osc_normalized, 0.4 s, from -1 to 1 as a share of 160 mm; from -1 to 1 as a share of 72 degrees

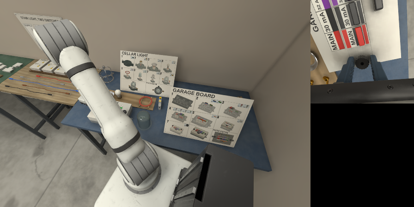R 540 -209 88, 0 0 -100, -8 100 0, 32. Base. Head -64 51. Camera -43 82 760, 27 -56 -78, -90 -44 0

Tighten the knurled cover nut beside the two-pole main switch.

[0.000, -0.002, 0.000, 0.004, 0.003, 0.707, 0.42, 0.000, 0.000, 0.000, 0.000, 0.000]
